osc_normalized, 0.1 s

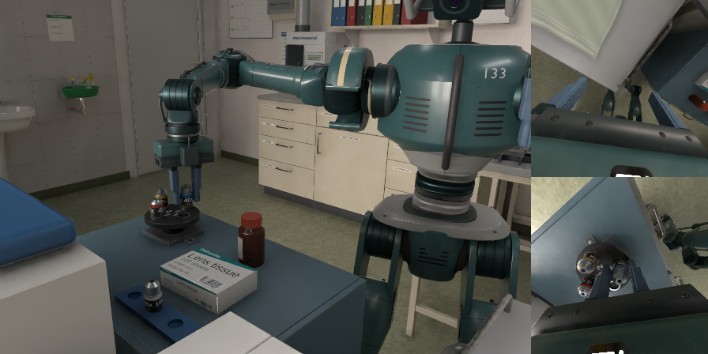R 299 -489 72, 1 0 -100, -78 63 -1, 31. L 484 133 284, 0 0 -100, 0 -100 0, 110. Base. Camera 1029 -10 381, -88 -36 -30, -38 92 0

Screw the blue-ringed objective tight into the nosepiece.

[0.000, 0.000, 0.000, -0.004, -0.001, 0.349, 0.31, 0.000, 0.000, 0.000, 0.000, 0.000, 0.000, -1.00, 0.000, 0.000, 0.000]
